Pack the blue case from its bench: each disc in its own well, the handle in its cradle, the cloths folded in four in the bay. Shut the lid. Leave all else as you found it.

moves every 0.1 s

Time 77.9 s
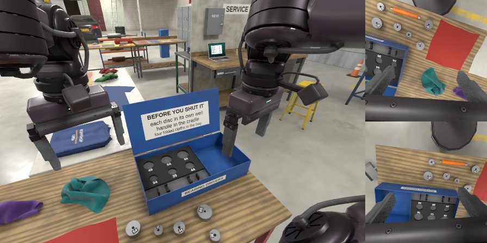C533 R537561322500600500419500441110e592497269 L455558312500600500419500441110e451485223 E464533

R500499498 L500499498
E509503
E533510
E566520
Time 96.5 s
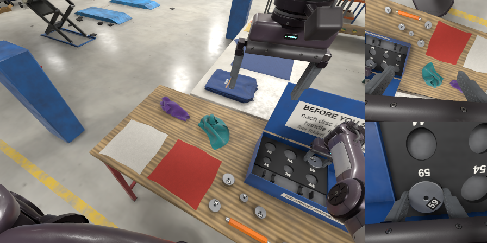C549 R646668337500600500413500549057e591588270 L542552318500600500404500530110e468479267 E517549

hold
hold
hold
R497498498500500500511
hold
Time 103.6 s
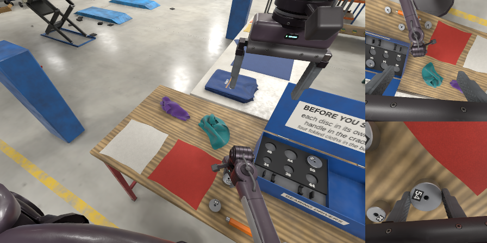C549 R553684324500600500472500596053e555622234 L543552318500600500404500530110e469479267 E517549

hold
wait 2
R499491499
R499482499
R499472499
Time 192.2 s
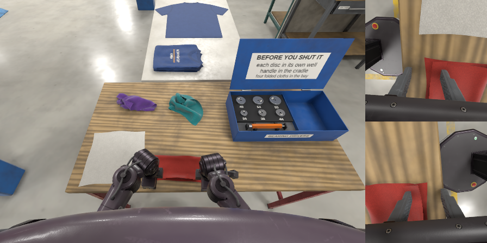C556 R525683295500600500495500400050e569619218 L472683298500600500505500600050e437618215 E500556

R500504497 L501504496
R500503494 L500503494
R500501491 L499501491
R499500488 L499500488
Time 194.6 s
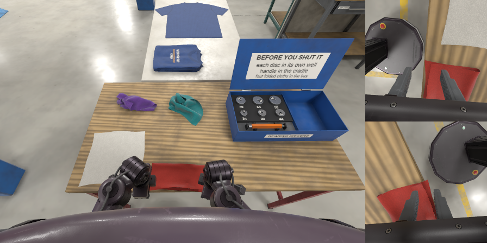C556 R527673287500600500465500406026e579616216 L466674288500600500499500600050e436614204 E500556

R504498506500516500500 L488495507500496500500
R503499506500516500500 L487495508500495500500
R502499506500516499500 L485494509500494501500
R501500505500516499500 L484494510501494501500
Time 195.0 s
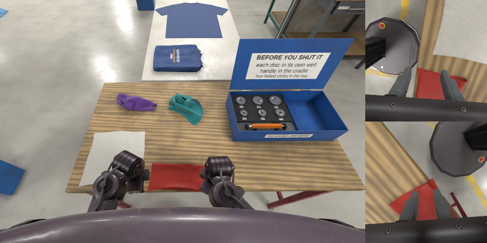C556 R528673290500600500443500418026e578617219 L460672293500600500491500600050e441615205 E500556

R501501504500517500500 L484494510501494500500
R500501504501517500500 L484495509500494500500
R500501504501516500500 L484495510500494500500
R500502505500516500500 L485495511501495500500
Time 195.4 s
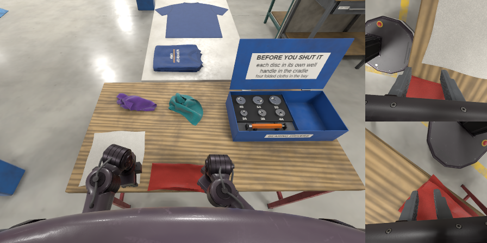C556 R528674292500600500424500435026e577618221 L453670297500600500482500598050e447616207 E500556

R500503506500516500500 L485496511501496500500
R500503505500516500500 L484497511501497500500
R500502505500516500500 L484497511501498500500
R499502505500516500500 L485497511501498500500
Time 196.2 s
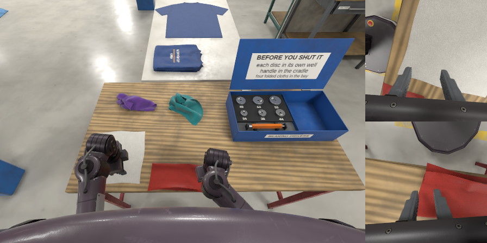C556 R528677297500600500402500480026e573620226 L440668308500600503473497596050e452619217 E500556

R500503505501516500500 L485497511501497500500
R500503504500515500500 L485497511501497500500
R500503503500513500500 L485497511502497500500
R500504502500509500500 L486498510
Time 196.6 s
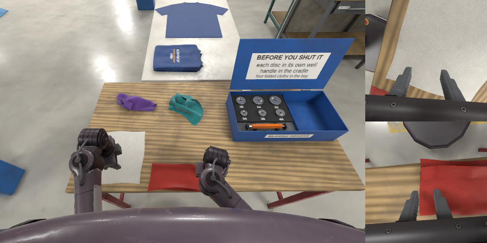C556 R528678299500600500400500501026e570620227 L433667314501600505469495595050e453620223 E500556

R500505501500505500500 L488497510501498500500
R500508500500503500500 L489497508
R500510500 L490498507501498501500
R500508499 L492498506
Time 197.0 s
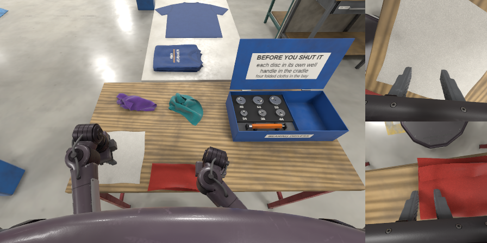C556 R528682300500600500400500505026e566621226 L428666318500600506466494594050e453621228 E500556

R500506498 L494499504501499500500
R501505499 L495499503
R501505499 L496498503500499500500
hold
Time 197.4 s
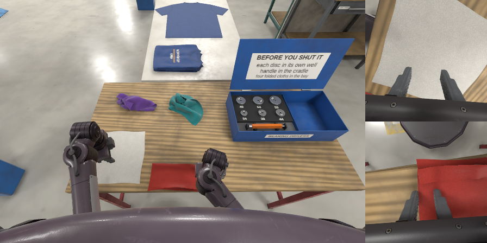C556 R528684300500600500400500505026e563621224 L426666320500600507465494594050e453621230 E500556

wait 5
L501499499
hold
hold
R500502499500500500492
hold
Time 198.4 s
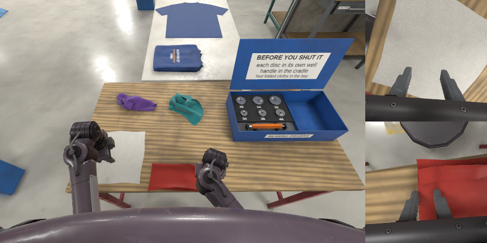C556 R528684300500600500400500505026e562621224 L426666319500600507465494594050e452621230 E500556

hold
hold
hold
hold
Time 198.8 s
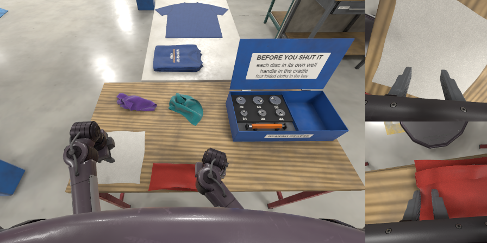C556 R528684300500600500400500505018e562621224 L426666319500600507465494594050e452621230 E500556

R501502499500500500496
R500502499
R498502499500499500495
R497502499
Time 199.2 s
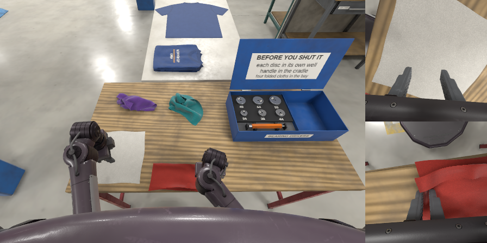C556 R528684300500600500400500505010e562621225 L426666320500600507465494594050e452621231 E500556

R497502498500500500495
R496502498500500500495
R497502498
R497502499
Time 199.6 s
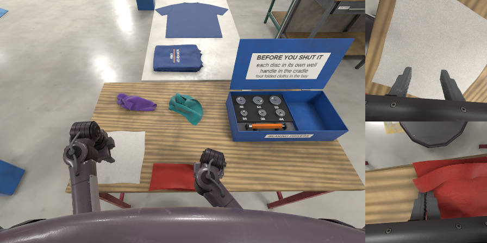C556 R526684300500600500400500504002e562621225 L426666319500600507465494594050e452621230 E500556

R497502499
hold
hold
R499502498
hold
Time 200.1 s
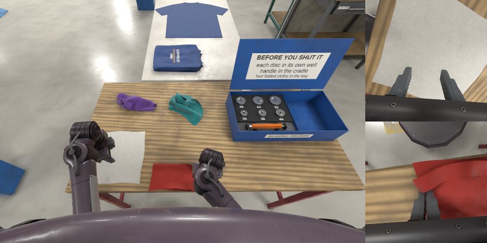C556 R525684300500600500400500504002e562621226 L426666319500600507465494594050e452621230 E500556

hold
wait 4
Re501500496
hold
R499500499e504499495
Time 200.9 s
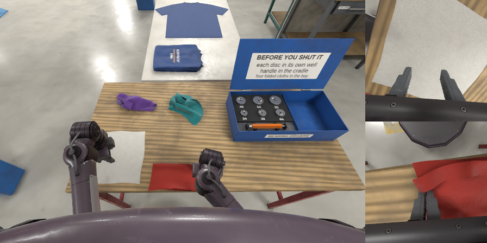C556 R525684300500600500400500504002e563621225 L426665319500600507465494594050e452621230 E500556

R496495499e506499498
R493489499500500501500
R489483499
R489480500
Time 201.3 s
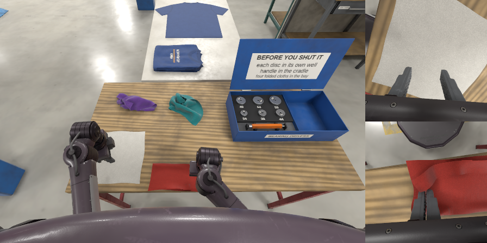C556 R521679300500600500400500504002e567621226 L426666319500600507465494594050e452621230 E500556

R490482500501500501500
R492486499
hold
R499498499
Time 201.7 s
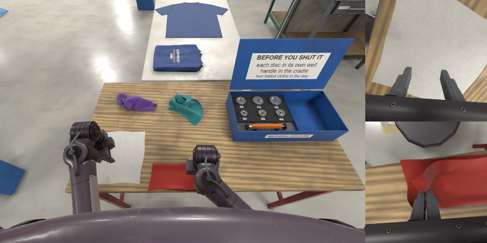C556 R518674300499600501400499504002e570621231 L426666319500600507465494594050e452621230 E500556

hold
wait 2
R505504499
R510510499499500500500
R513513499499500499500
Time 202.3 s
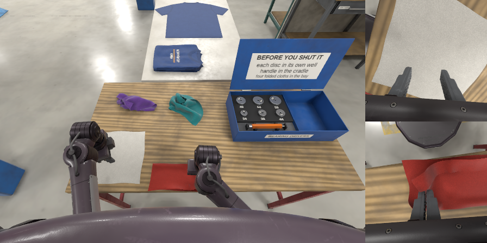C556 R521676300499600500400499504002e569621228 L426666319500600507465494594050e452621230 E500556

R512513498
R509511499
R506509498
R503506499
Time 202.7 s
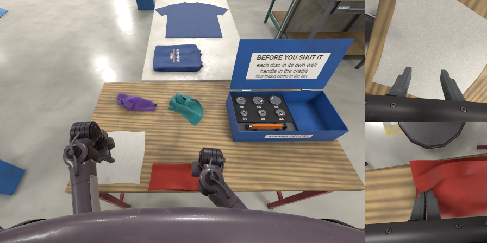C556 R524681300499600500400500504002e566620224 L426666319500600507465494594050e452621230 E500556

R502506499
R502506499
R502505499
R501503499
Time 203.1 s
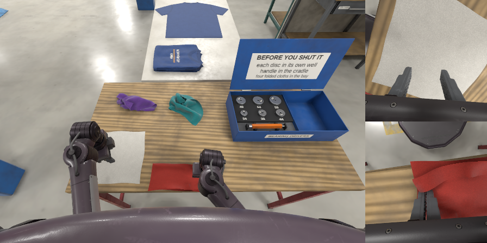C556 R525684300500600500400500504002e564620223 L426666319500600507465494594050e452621230 E500556

hold
hold
R501501499500500499510
hold
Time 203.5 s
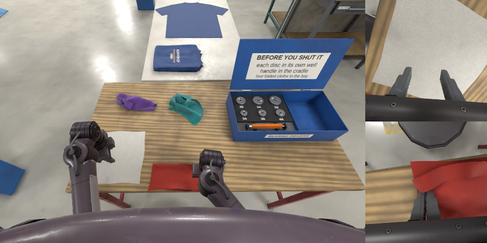C556 R525684300500600500400500504002e564620223 L426666319500600507465494594050e452621230 E500556

hold
hold
hold
hold
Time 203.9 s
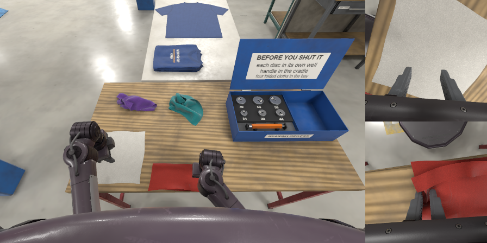C556 R525684300500600500400500504012e565620224 L426666319500600507465494594050e452621230 E500556

R501501499500500500506
R503501499
R505501499500500500506
R505501499
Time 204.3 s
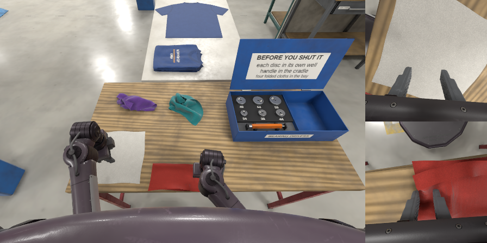C556 R526684300500600500400500504024e565620223 L426666319500600507465494594050e452621230 E500556

R504501499500500500506
R504501499
R505501499
R505501499
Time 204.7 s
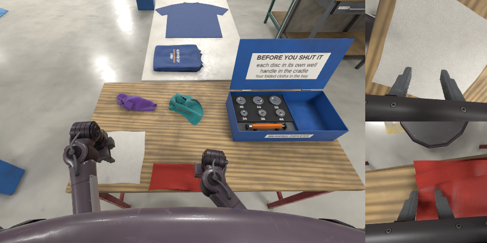C556 R528684300500600500400500504029e565620222 L426666319500600507465494594050e452621230 E500556

R504501498
hold
hold
hold
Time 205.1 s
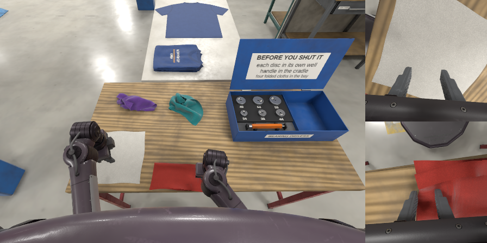C556 R528684300500600500400500504029e565620222 L426666319500600507465494594050e452621230 E500556

R501493499
R500486499500500500517
R496482500
R489481501
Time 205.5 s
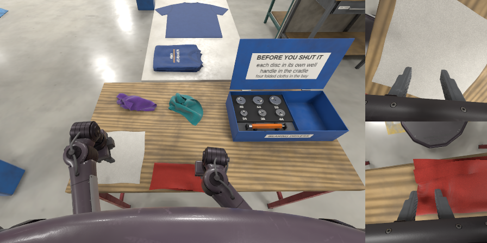C556 R527678300500600500400500504030e569620224 L426666319500600507465494594050e452621230 E500556

R479484502
R469489503
R463491504
R462490504
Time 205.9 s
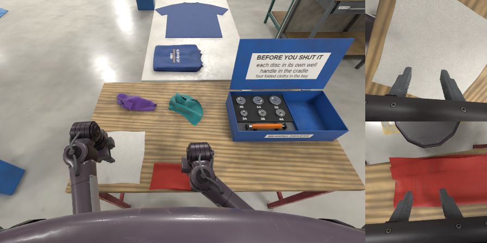C556 R513673302501600500400501504046e569621235 L426666319500600507465494594050e452621230 E500556

R466492503
R470495502
R478501501 L501499498
R485505500
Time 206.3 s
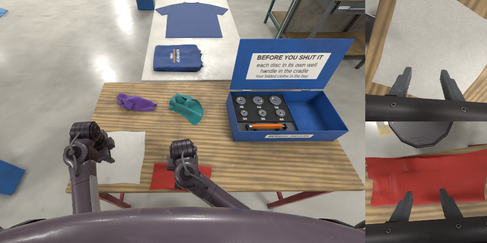C556 R501672303501600500400501504046e563621242 L426666319500600507465494594050e453621230 E500556

R492504499
hold
hold
R501499499
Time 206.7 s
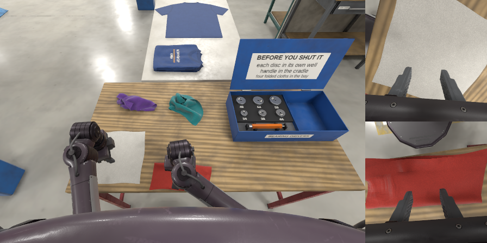C556 R500673303500600500400500504046e561621243 L426666319500600507465494594050e452621230 E500556

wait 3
R501499498
hold
hold
R501500499
hold
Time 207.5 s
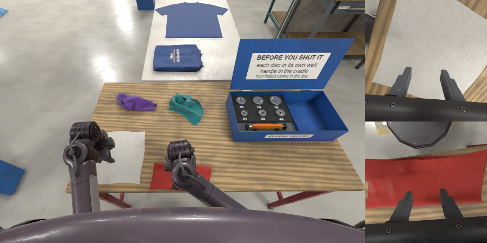C556 R500673303500600500400500504046e561621242 L426666319500600507465494594050e453621230 E500556

R502503499500501500500
R503509498
R503514498500501500500
R504516498
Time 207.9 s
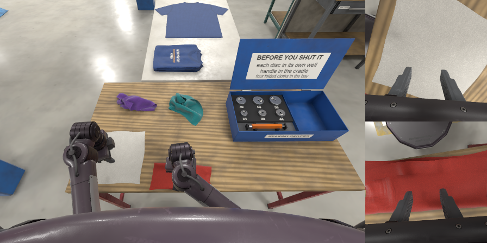C556 R501678302500600500400500506046e560622240 L426666319500600507465494594050e453621230 E500556

R504515498500501500500
R502511498
R501507499
R502506499
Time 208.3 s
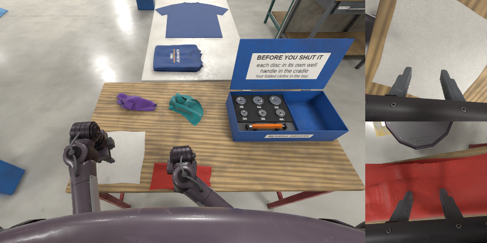C556 R501683302500600500400500507046e558622237 L426666319500600507465494594050e453621230 E500556

R501505499
R500505499
R500504499
hold
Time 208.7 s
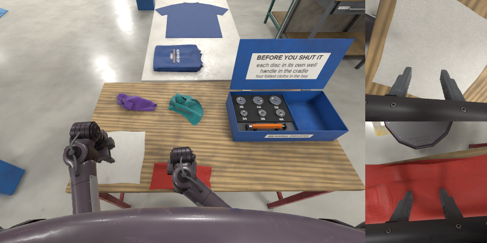C556 R501684302500600500400500506046e556622236 L426666319500600507465494594050e452621230 E500556

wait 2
R501502499500500500490
R501502499500500500490
R501502499500500500490
hold
